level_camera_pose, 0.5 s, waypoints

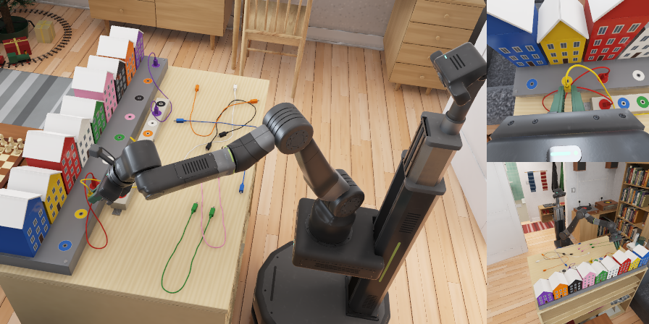R -321 967 826, -63 77 11, 15 -2 99, 12. Base. Camera 1962, 5 70 71, 100 -7 0
R420742457437577511515498599012 B500500500

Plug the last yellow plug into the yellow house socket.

R410754457437577509514499599000
